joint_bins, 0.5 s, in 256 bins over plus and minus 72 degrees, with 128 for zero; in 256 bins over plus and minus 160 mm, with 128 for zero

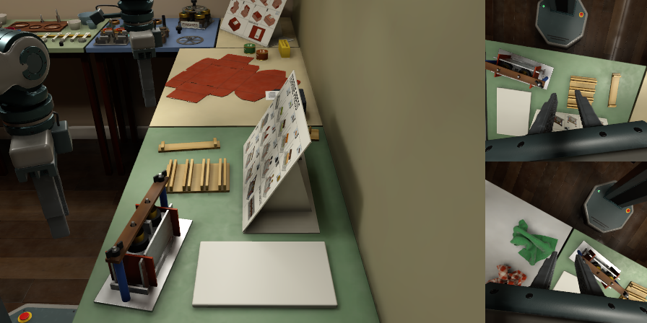R joints 93 61 -96 130 -91 87 46, 464 -300 309, 0 0 -100, -38 93 0, 40. L joints 100 37 -104 122 92 -79 -77, 502 149 310, 0 0 -100, -33 94 0, 40. Torso joints 925. Base. Camera 780 -819 758, -5 84 -54, 100 5 -1

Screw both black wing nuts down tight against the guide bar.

done
